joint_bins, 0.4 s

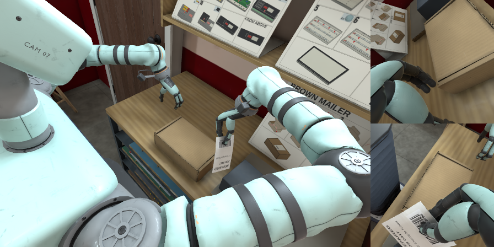R joints 102 58 -90 96 154 -93 3, 423 -146 1062, -36 -38 -85, 5 90 -43, 0, tips 13 35 104, 17 43 105, 4 43 105. L joints 59 59 -47 104 111 -80 3, 479 163 977, -4 10 -99, -33 94 11, 56, tips 13 -5 105, 18 -73 105, 3 -73 105. Torso joints 277. Base. Camera 43 -311 1536, 52 45 -72, 71 -70 7

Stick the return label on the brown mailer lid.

125 103 143 128 121 102 82 0 128 128 128 128 128 128 128 128 128 132 125 123 134 118 129 147 175 128 128 128 128 128 128 128 128 128 128 128 128 128
